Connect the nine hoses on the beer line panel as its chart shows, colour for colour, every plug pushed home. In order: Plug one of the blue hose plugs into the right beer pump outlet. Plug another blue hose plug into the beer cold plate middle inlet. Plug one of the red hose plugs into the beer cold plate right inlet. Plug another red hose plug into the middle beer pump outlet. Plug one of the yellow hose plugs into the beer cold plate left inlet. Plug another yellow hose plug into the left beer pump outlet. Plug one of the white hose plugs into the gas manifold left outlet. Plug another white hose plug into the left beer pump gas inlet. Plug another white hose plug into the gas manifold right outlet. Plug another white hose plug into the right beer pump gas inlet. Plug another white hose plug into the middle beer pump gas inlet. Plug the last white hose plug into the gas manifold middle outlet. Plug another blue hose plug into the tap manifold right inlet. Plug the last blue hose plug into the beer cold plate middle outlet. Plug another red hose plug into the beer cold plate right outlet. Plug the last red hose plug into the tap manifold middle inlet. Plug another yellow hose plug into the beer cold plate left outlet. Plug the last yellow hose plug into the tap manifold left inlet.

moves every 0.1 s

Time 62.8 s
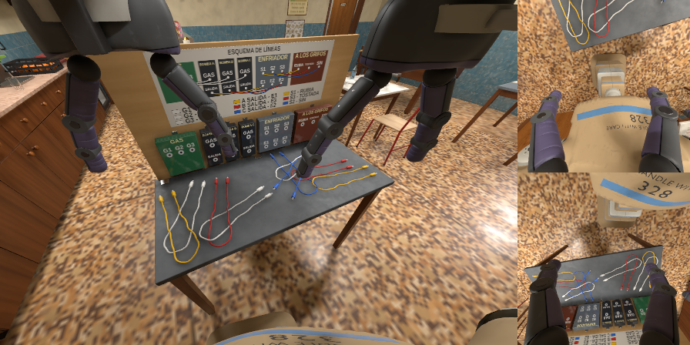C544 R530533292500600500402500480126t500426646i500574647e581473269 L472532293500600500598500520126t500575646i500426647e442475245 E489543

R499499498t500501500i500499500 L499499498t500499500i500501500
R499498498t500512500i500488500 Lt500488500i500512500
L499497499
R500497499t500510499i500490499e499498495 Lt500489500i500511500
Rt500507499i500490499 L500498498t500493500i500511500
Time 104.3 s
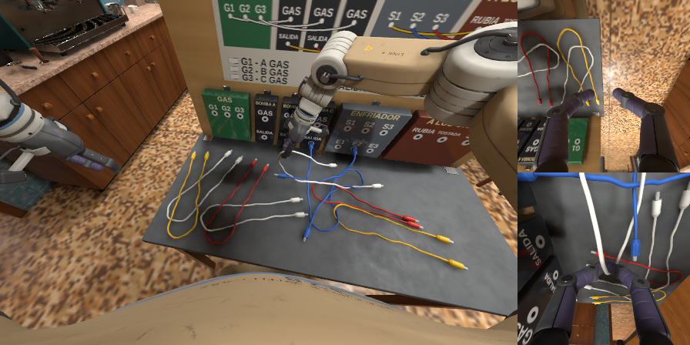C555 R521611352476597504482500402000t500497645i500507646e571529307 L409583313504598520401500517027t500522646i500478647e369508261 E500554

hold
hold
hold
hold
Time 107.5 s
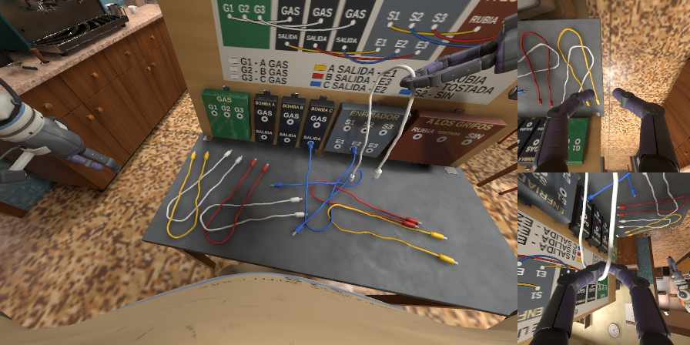C555 R572543336440564548438500422000t500497645i500507646e636523259 L409583313504598520401500517027t500522646i500478647e369508261 E500554

hold
hold
hold
R499499499
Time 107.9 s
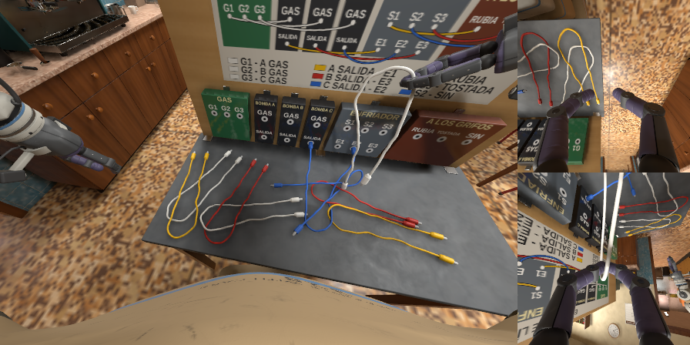C555 R572543336440564547438500422000t500497645i500507646e636523259 L409583313504598520401500517027t500522646i500478647e369508261 E500554

R498499499
hold
hold
hold
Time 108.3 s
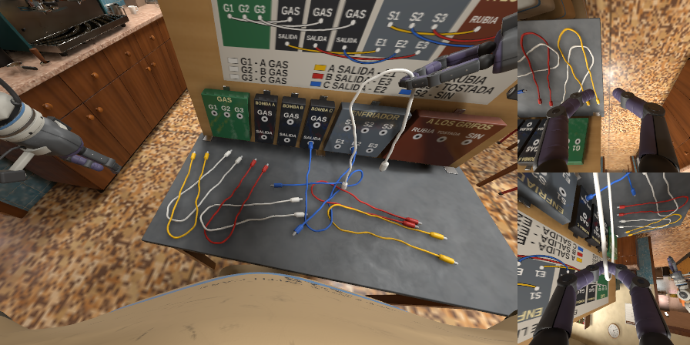C555 R571543336440564547438500422000t500497645i500507646e636522260 L409583313504598520401500517027t500522646i500478647e369508261 E500554

hold
hold
hold
hold
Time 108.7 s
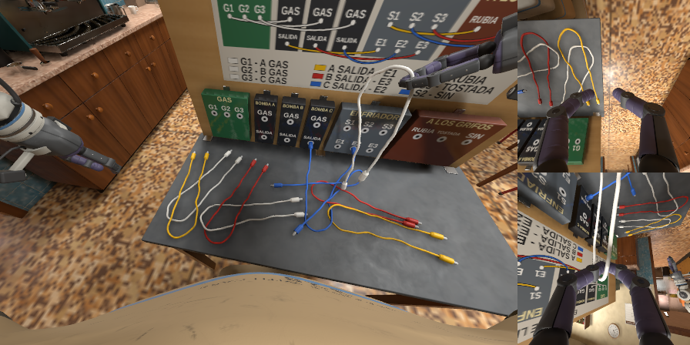C555 R571543336440564547438500422000t500497645i500507646e636522260 L409583313504598520401500517027t500522646i500478647e369508261 E500554

hold
hold
hold
hold
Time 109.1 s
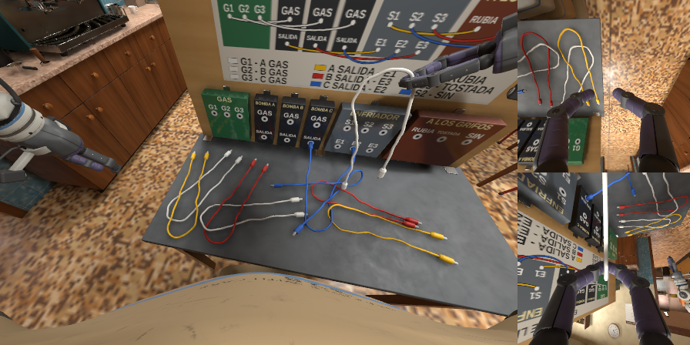C555 R571543336440564547438500422000t500497645i500507646e636522260 L409583313504598520401500517027t500522646i500478647e369508261 E500554

hold
hold
hold
hold
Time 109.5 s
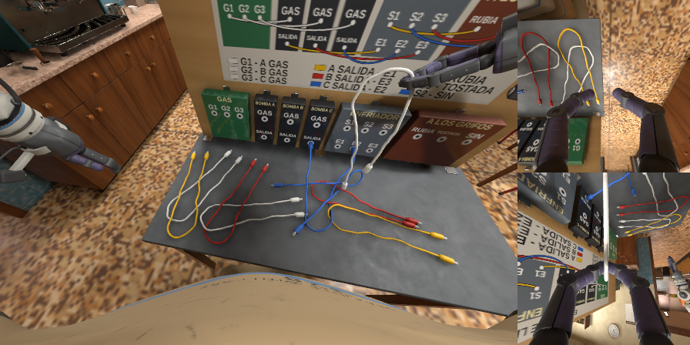C555 R571543336440564547438500422000t500497645i500507646e636522260 L409583313504598520401500517027t500522646i500478647e369508261 E500554

hold
hold
hold
hold
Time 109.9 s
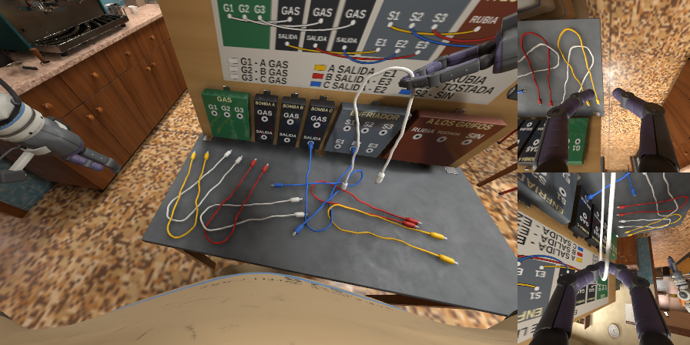C555 R571543336440564547438500422000t500497645i500507646e636522260 L409583313504598520401500517027t500522646i500478647e369508261 E500554

hold
hold
hold
hold
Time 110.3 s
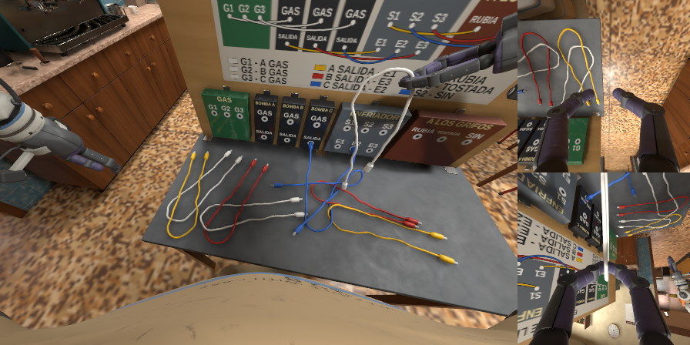C555 R571543336440564547438500422000t500497645i500507646e636522260 L409583313504598520401500517027t500522646i500478647e369508261 E500554

hold
hold
hold
hold
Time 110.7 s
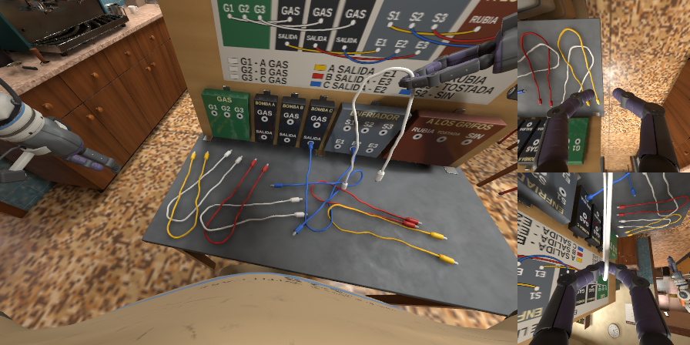C555 R571543336440564547438500422000t500497645i500507646e636522260 L409583313504598520401500517027t500522646i500478647e369508261 E500554

hold
hold
hold
hold
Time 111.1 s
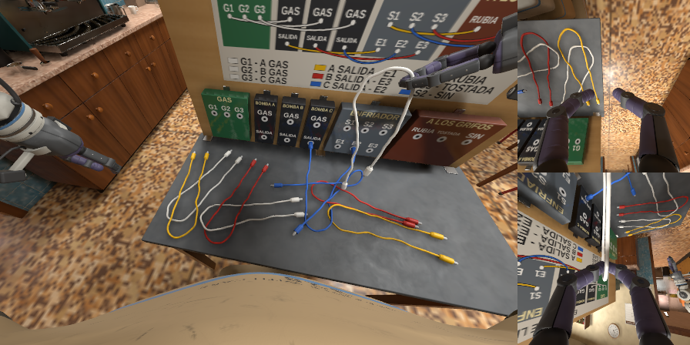C555 R571543336440564547438500422000t500497645i500507646e636522260 L409583313504598520401500517027t500522646i500478647e369508261 E500554

hold
hold
hold
hold
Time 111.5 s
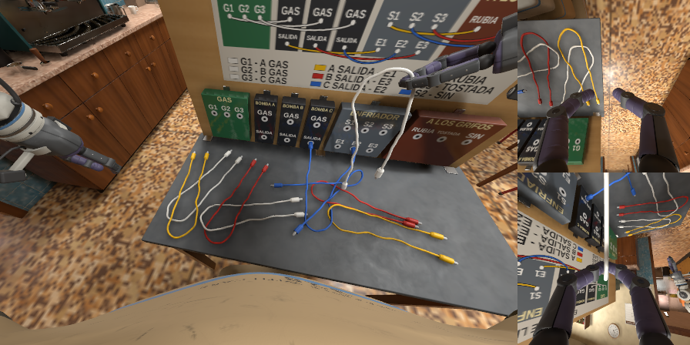C555 R571543336440564547438500422000t500497645i500507646e636522260 L409583313504598520401500517027t500522646i500478647e369508261 E500554

hold
hold
hold
hold
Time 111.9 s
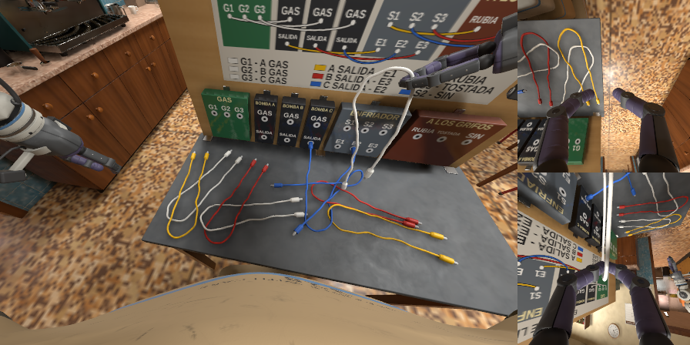C555 R571543336440564547438500422000t500497645i500507646e636522260 L409583313504598520401500517027t500522646i500478647e369508261 E500554

hold
hold
hold
hold
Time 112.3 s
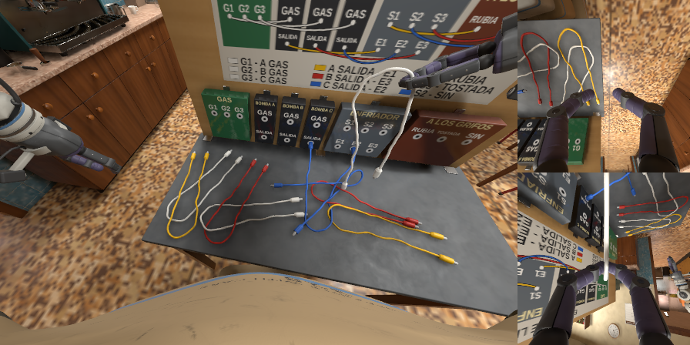C555 R571543336440564547438500422000t500497645i500507646e636522260 L409583313504598520401500517027t500522646i500478647e369508261 E500554

hold
hold
hold
hold
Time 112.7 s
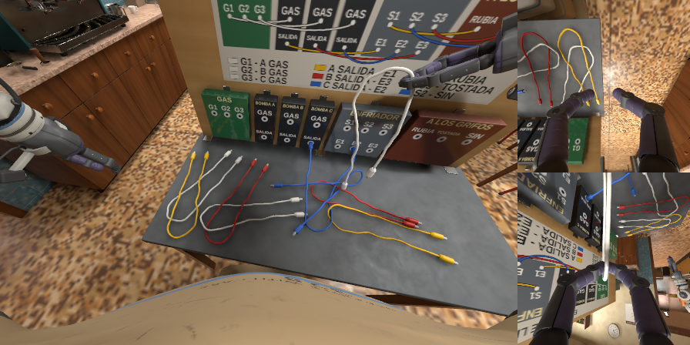C555 R571543336440564547438500422000t500497645i500507646e636522260 L409583313504598520401500517027t500522646i500478647e369508261 E500554

hold
hold
hold
hold
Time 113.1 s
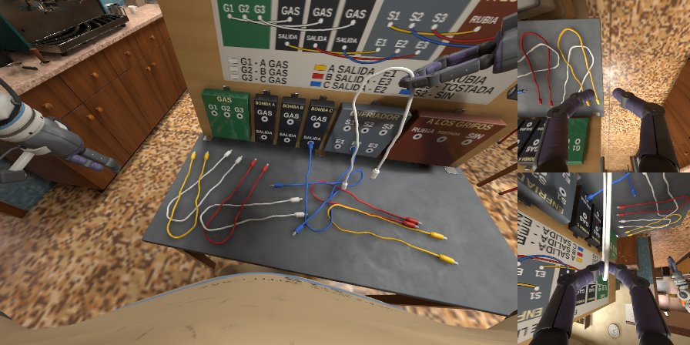C555 R571543336440564547438500422000t500497645i500507646e636522260 L409583313504598520401500517027t500522646i500478647e369508261 E500554

hold
hold
hold
hold
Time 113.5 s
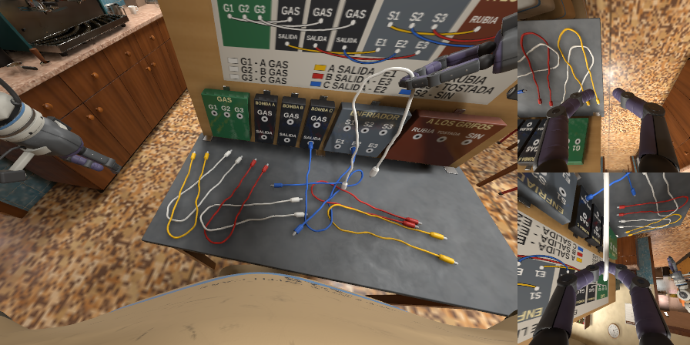C555 R571543336440564547438500422000t500497645i500507646e636522260 L409583313504598520401500517027t500522646i500478647e369508261 E500554

hold
hold
hold
hold
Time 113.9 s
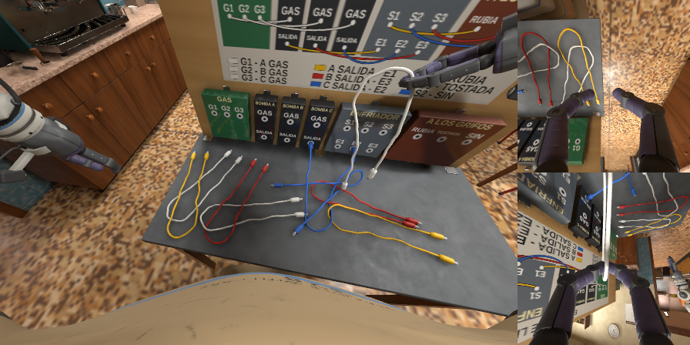C555 R571543336440564547438500422000t500497645i500507646e636522260 L409583313504598520401500517027t500522646i500478647e369508261 E500554

R499494501501500501500
R499488503
R500482506502500502500
R500478508502500503500
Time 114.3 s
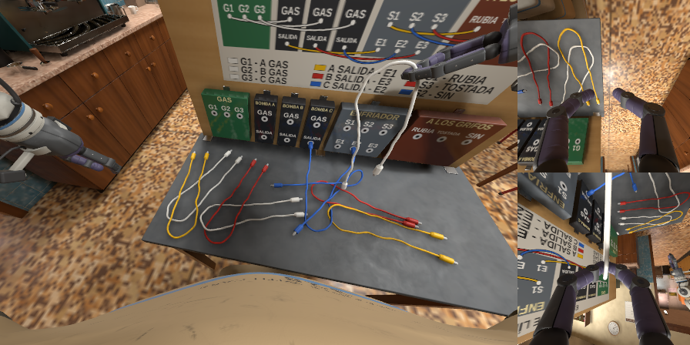C555 R571539338439563548438500422000t500497645i500507646e636521261 L409583313504598520401500517027t500522646i500478647e369508261 E500554

R500478509502500503500
R500480508502500502500
R500484505502500501500
R499489503502500501500
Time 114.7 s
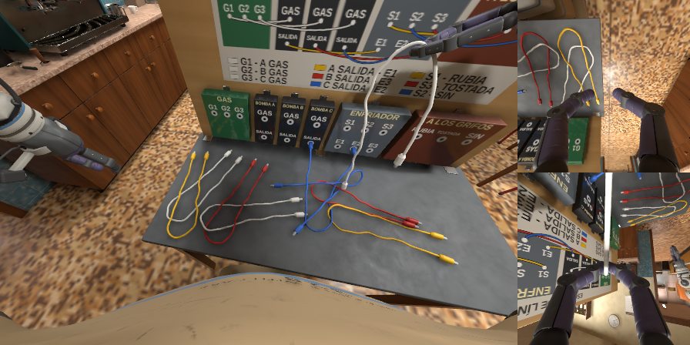C555 R571531342437560550438500421000t500497645i500507646e634518264 L409583313504598520401500517027t500522646i500478647e369508261 E500554

R499494501
hold
hold
hold
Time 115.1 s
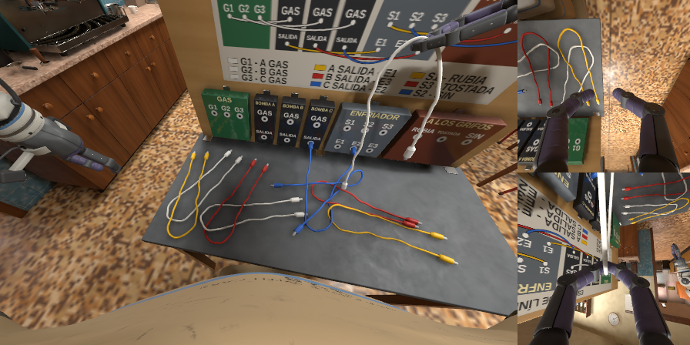C555 R571530342436559550438500421000t500497645i500507646e633518264 L409583313504598520401500517027t500522646i500478647e369508261 E500554

B500496499
R500498498 B499487495
B498475491
B497465488
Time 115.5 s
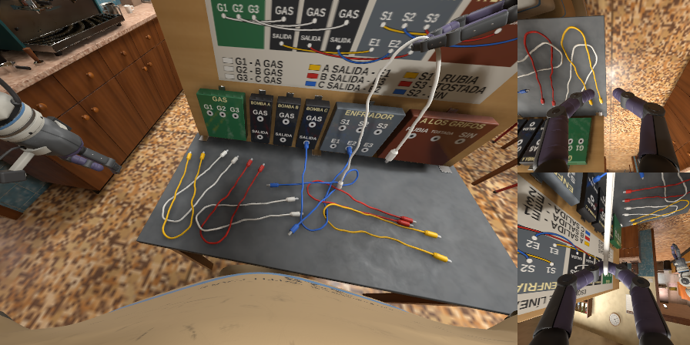C555 R572530342437559550438501421000t500497645i500507646e637518263 L409583313504598520401501517027t500522646i500478647e372508262 E500554

B496455485
B495448482
R500499499 B494442480
B494438479
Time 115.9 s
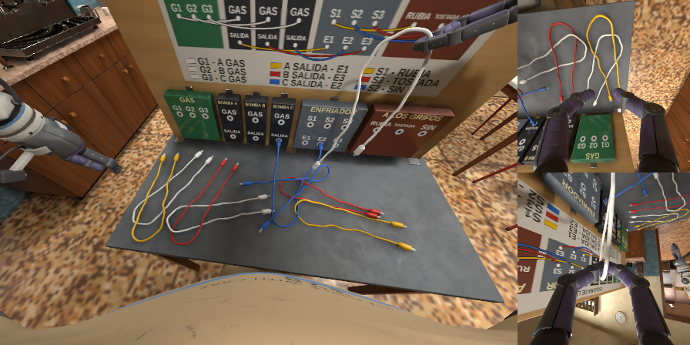C555 R572530342436559550438500421000t500497645i500506646e634518263 L409583313504598520401500517027t500522646i500478647e369508261 E500554

B494436478
B494435478
B494440479
B494442480
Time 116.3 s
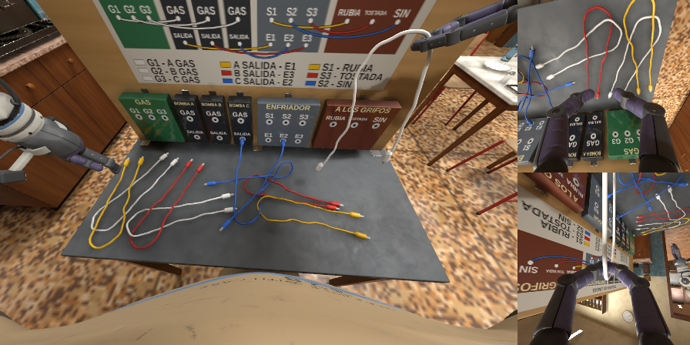C555 R571530342436559550438500421000t500497645i500507646e636518262 L408583313503598520401500517027t500522646i500478647e372508262 E500554

B495450483
B497460486
B497467489
B498479493
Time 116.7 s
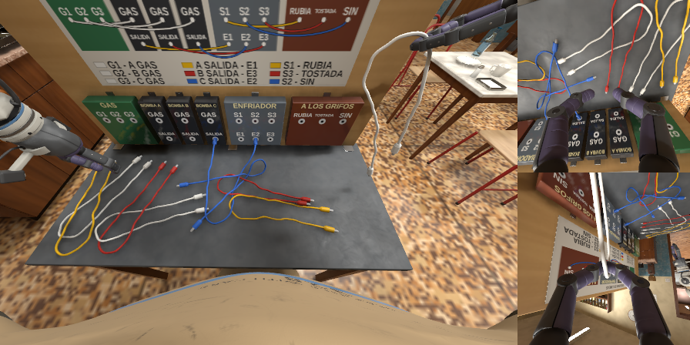C555 R571530342436558550438500421000t500497645i500506646e632518264 L408583313503598520401500517027t500522646i500478647e368508261 E500554

B499490497
hold
hold
hold
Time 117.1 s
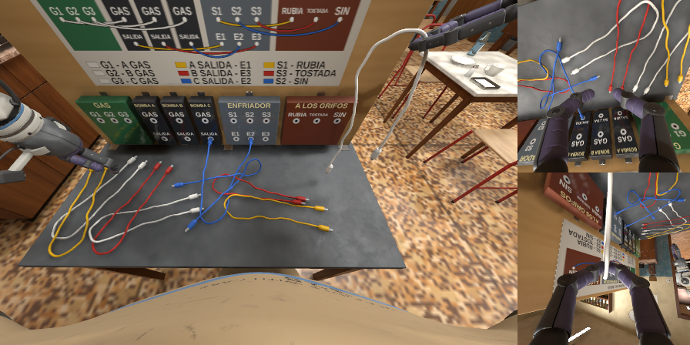C555 R571530342436559550438500421000t500497645i500506646e633518264 L408583313504598520401500517027t500522646i500478647e368508261 E500554

hold
hold
hold
hold
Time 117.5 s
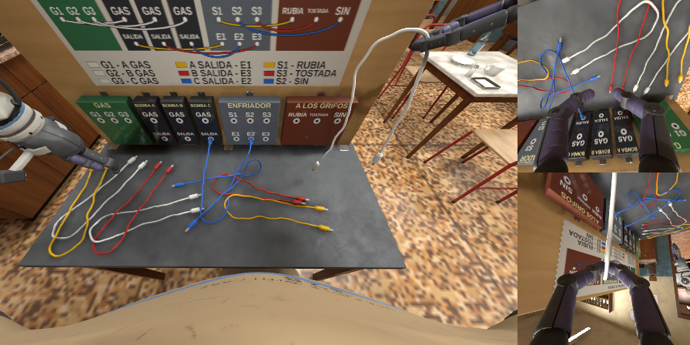C555 R571530342436559550438500421000t500497645i500506646e633518264 L409583313503598520401500517027t500522646i500478647e369508261 E500554

hold
R501502503500498500500
R503505509500497500500
R505509516500495499500
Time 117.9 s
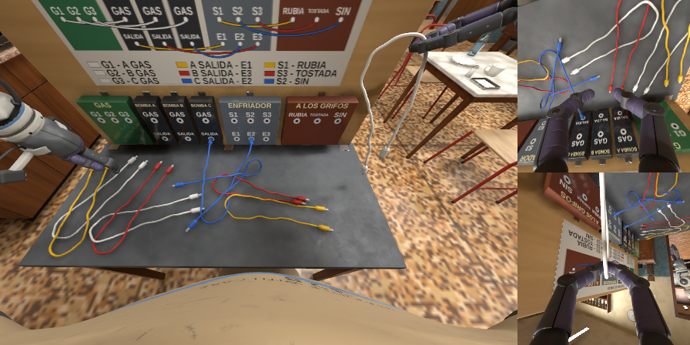C555 R572531344435559549440500420000t500497645i500506646e633518265 L409583313504598520401500517027t500522646i500478647e369508262 E500554

R506512521500493499500
R508517526499490499500
R509522527498487498500
R509526512498484496500e474484526
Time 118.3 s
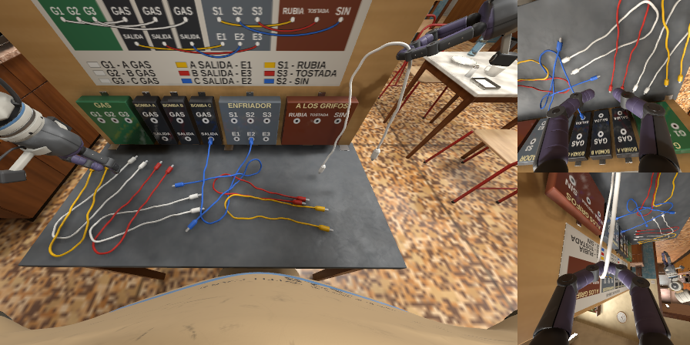C555 R575539355430561537453499412000t500497645i500507646e625515276 L409583313503598520401500517027t500522646i500478647e369508261 E500554

R509527492499483494500e482486514
R508523474499485494500e497492499
R505519463499487495500e509498488
R503518457499488495500e514502483
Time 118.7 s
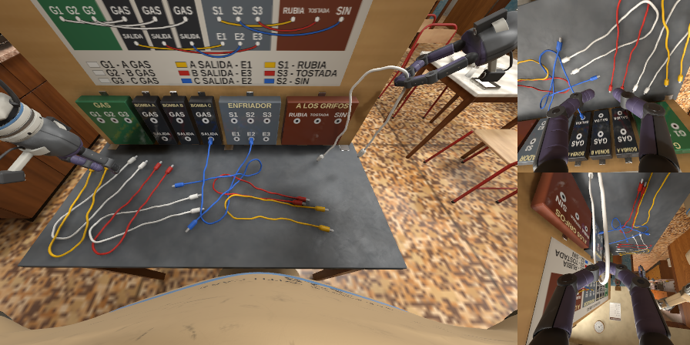C555 R578550346428567520474500404000t500497645i500506646e624512275 L409583313504598520401500517027t500522646i500478647e369508261 E500554

R502520458499489495500
R501523461498491494500
R501525462498492494500
R501527464499493495500
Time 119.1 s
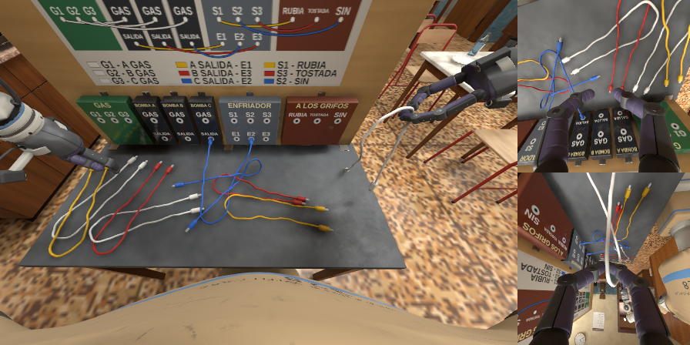C555 R579560330432572509487501401000t500497645i500506646e631516267 L409583313504598520401500517027t500522646i500478647e369508261 E500554

R501530465499494495500
R500530467499495495500
R500530467499495495500t500527482
R500530468499496495500
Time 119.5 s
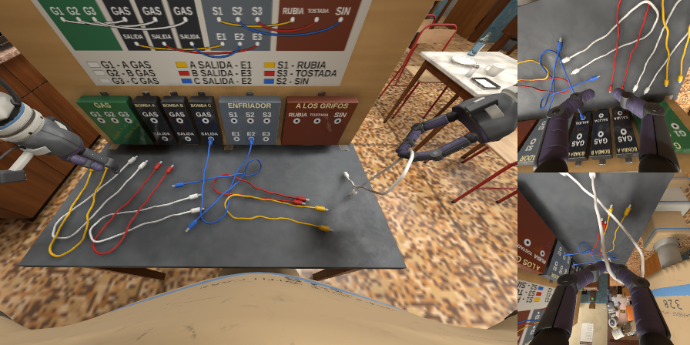C555 R580572317436577504494501400000t500497645i500507646e637524259 L409583313504598520401500517027t500522646i500478647e369508261 E500554

R500531469499496495500
R500533471500497497500
R501536472500498498500
R501536474500499498500
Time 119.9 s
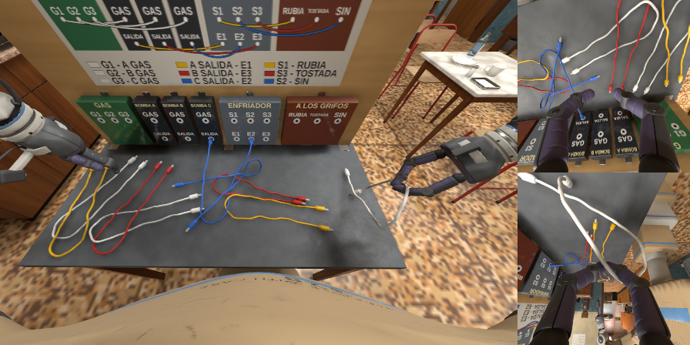C555 R580589303440580501499500400000t500497645i500507646e641532251 L409583313504598520401500517027t500522646i500478647e369508262 E500554

R501537476500499499500
R500538477
R500539477
R500539477
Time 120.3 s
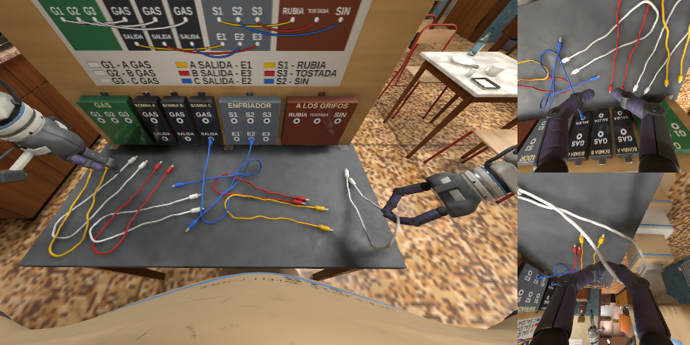C555 R580606294441581500500500400000t500497645i500507646e642538244 L409583313504598520401500517027t500522646i500478647e369508262 E500554

R501540479
R501540481500500501500
R501541483500500502500
R500538487500501502500
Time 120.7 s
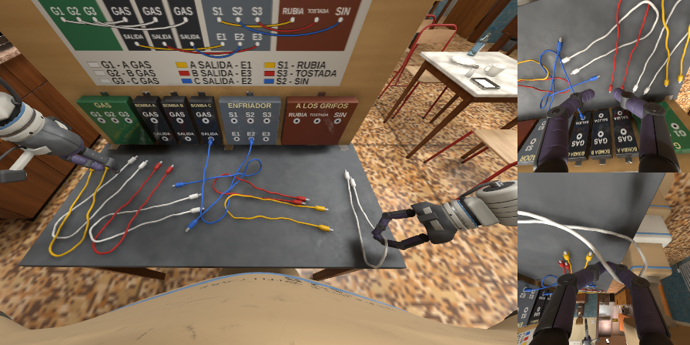C555 R580624286439580499500499400000t500497645i500507646e642541241 L409583313504598520401500517027t500522646i500478647e369508262 E500554

R500534490501501503500
R501528492501500503500
R501521494501500502500
R500514496e498505506
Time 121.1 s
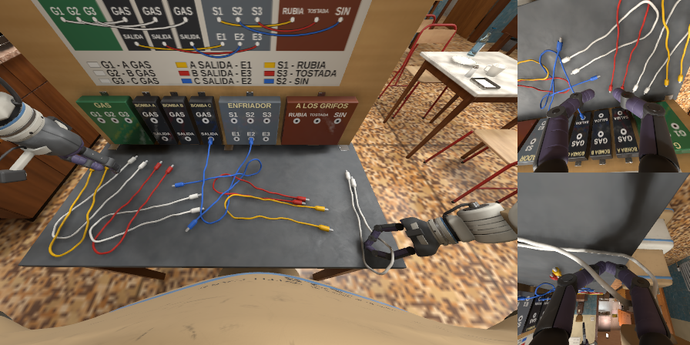C555 R581636283436577500500500400000t500497645i500507646e642543245 L409583313504598520401500517027t500522646i500478647e369508262 E500554

R500509497e498505503
Re499504502
R499500499
R499499500500500501500
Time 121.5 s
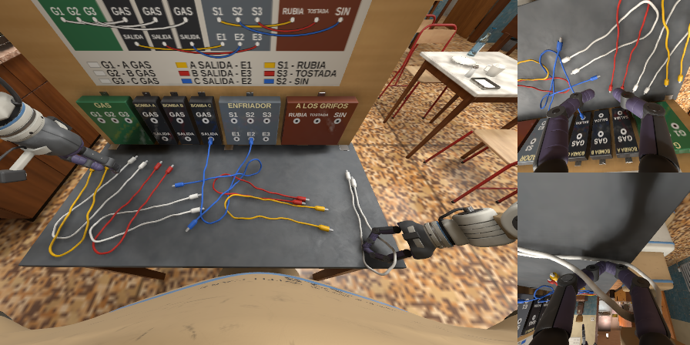C555 R581639282436577500500500400000t500497645i500507646e641544246 L409583313504598520401500517027t500522646i500478647e369508262 E500554

hold
R500499499
R499499499500500499500t500526482i500461471
R495498501500498496500t500514490i500473482
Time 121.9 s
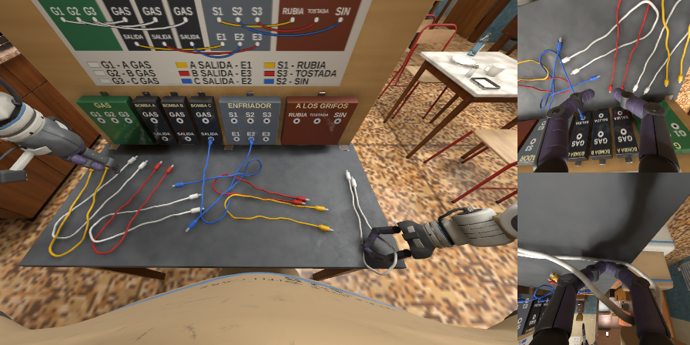C555 R581639282436577500500500400000t500497645i500507646e641545246 L409583313504598520401500517027t500522646i500478647e369508262 E500554

R490497504501495493500t500490499i500501497
R483497507501492489500t500473502i500523501
R479495508501490485500t500474502i500527502
R481488508502489484500
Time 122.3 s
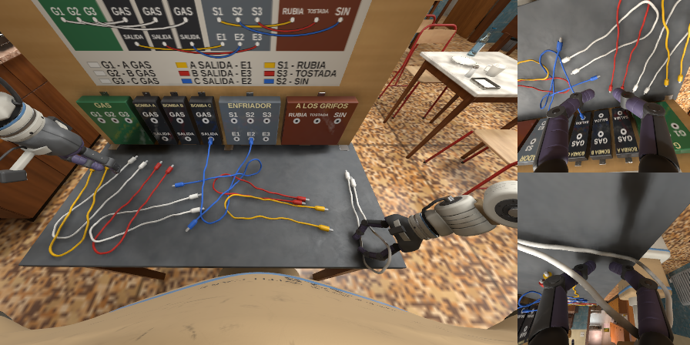C555 R575639285448585495511500401030t500475646i500521646e639545255 L409583313503598520401500517027t500522646i500478647e369508262 E500554

R488479506502489486500
R496474503502492489500i500504500
R502472501501496492500t500499500
R504472500501500495500
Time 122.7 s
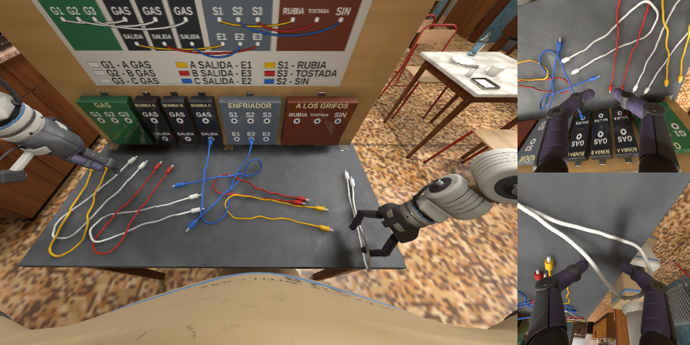C555 R573631287463592492521501402047t500468646i500532647e637541262 L409583313504598520401500517027t500522646i500478647e369508261 E500554

R505473500500502496500
R505476501500503496500
R504479501500503497500
R503484500500502498500
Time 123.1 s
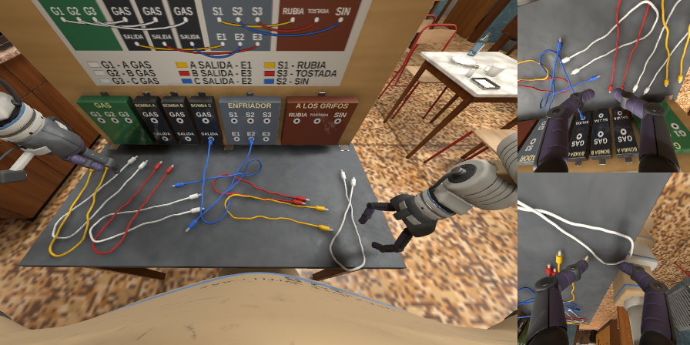C555 R575620287468595495518501402048t500468646i500532647e638537260 L409583313504598520401500517027t500522646i500478647e369508262 E500554

R502489500
R501494499500500499500
R500497499
hold
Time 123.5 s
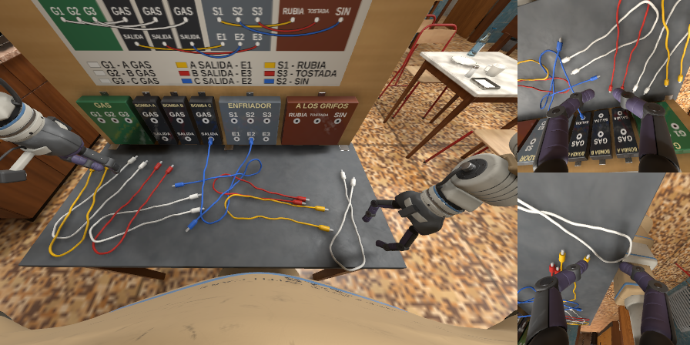C555 R576617288470595495517500401048t500468646i500532647e638536260 L409583313504598520401500517027t500522646i500478647e369508262 E500554

hold
R493499506500503501500t500506500i500494500
R485499514499505503500t500503499i500495499
R477499523499508504500t500513497i500481495e491496524
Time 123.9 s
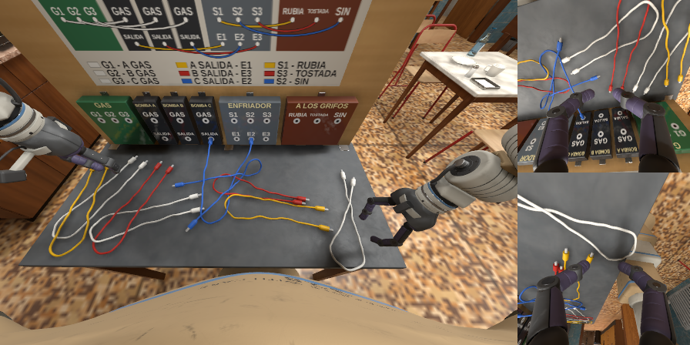C555 R574616290469595496514500401043t500470646i500530647e637536264 L409583313504598520401500517027t500522646i500478647e369508262 E500554

R472499529500511505500t500505500i500495500e487496527
R467498533500512506500i500498501
R466498533501512507500t500502500i500497500
R465500534501513507500t500515495i500479492
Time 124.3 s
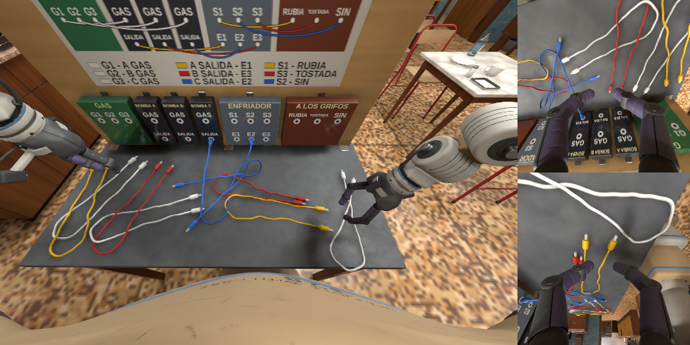C555 R561617302462592499500499400028t500477646i500522646e630536275 L409583313504598520401500517027t500522646i500478647e369508262 E500554

R465499535501513507500t500505499i500494499
R464499535502513507500t500496502i500506503
R464498535502513507500
R465498534502513507500
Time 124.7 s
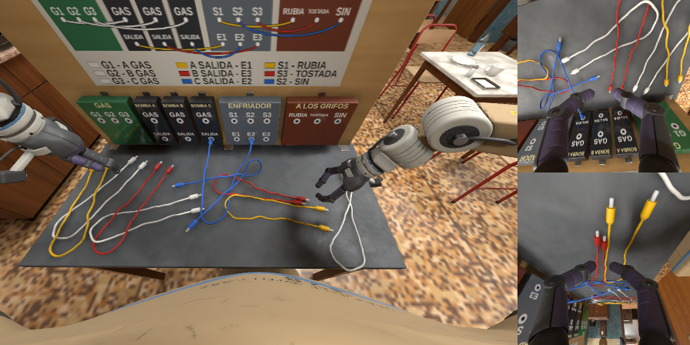C555 R544617320453588509479499402022t500479646i500518646e622539286 L409583313504598520401500517027t500522646i500478647e369508261 E500554

R466499534503513507500e478508520
R466499533503513507500e477509519
R465499534503514507500e475508519
R465499534504514507500e473511518
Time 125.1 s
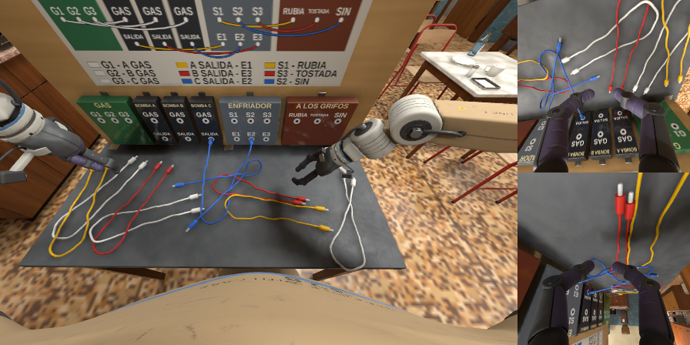C555 R529617335448583521461499408027t500478646i500521647e612542294 L409583313504598520401500517027t500522646i500478647e369508261 E500554

R465499534504513506500
R465502534504513506500
R467507531504512505500
R473513525504510504500
